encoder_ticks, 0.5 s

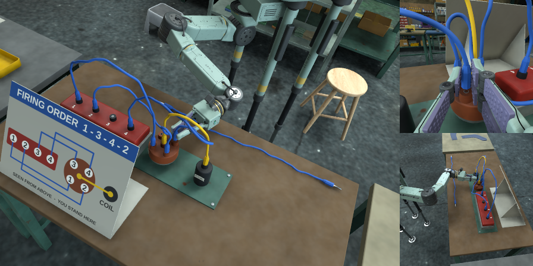R joints -5 104 -100 112 13 -93 -76, 683 486 995, 93 36 -5, 37 -93 2, 14. Torso joints 593. Base. Camera 940 1063 1742, -33 -56 -76, -92 36 13
1990,3231,908,3328,2199,992,1181,14,593,0,0,2048

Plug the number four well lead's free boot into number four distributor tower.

1986,3216,893,3322,2194,995,1186,0,592,0,0,2048
